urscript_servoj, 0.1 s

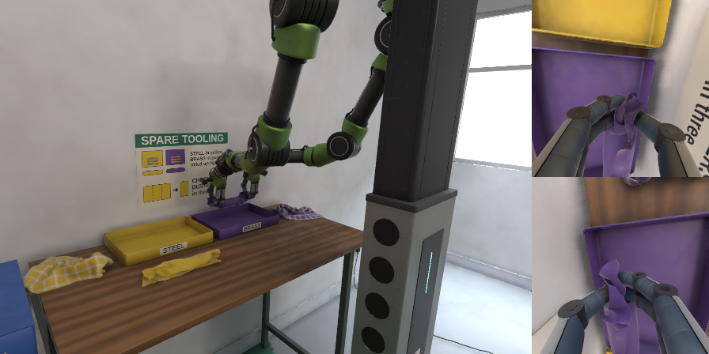R joints -13 17 66 -21 -30 -154, 675 -111 952, 25 0 -97, -97 -1 -25, 0, tips 0 -7 145, 12 6 147, -12 8 146. L joints -18 19 63 -29 -31 -144, 674 70 952, 26 0 -97, 97 0 26, 0, tips 0 9 145, 12 -3 147, -12 -5 147. Torso joints 839. Base. Camera -430 777 1344, 73 -66 -21, -66 -75 4
servoj([-0.2295, 0.2923, 1.1492, -0.3702, -0.5242, -2.6874]) # right
rq_move(255) # right
set_thumb([0.000, -0.007, 0.145]) # right
set_index([0.012, 0.006, 0.147]) # right
set_middle([-0.012, 0.008, 0.146]) # right
servoj([-0.3135, 0.3239, 1.1032, -0.5059, -0.5481, -2.5176]) # left
rq_move(255) # left
set_thumb([0.000, 0.009, 0.145]) # left
set_index([0.012, -0.003, 0.147]) # left
set_middle([-0.012, -0.005, 0.147]) # left
set_torso([0.839])
set_base([0.000, 0.000, 0.0000])

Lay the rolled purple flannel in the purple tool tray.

servoj([-0.2212, 0.3653, 1.0345, -0.4209, -0.4669, -2.6339]) # right
set_thumb([0.000, 0.018, 0.131]) # right
set_index([0.012, -0.015, 0.136]) # right
set_middle([-0.012, -0.010, 0.138]) # right
servoj([-0.2981, 0.4004, 0.9789, -0.5460, -0.4856, -2.4762]) # left
rq_move(254) # left
set_thumb([0.000, -0.016, 0.130]) # left
set_index([0.012, 0.018, 0.136]) # left
set_middle([-0.012, 0.015, 0.136]) # left
set_base([0.000, 0.000, -0.0001])
